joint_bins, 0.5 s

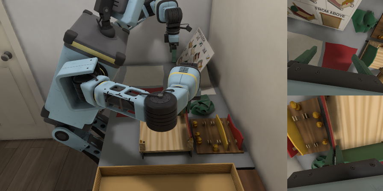R joints 126 42 -98 113 -88 85 -19, 467 -174 870, 0 0 -100, -100 0 0, 5. L joints 145 35 -95 112 112 -91 76, 437 130 1010, -1 1 -100, -1 -100 -1, 110. Torso joints 353. Base. Camera 318 -961 1527, -4 81 -58, 100 0 -7

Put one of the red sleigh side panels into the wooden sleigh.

123 128 126 127 123 124 128 0 128 128 128 128 128 128 128 255 128 128 128 128
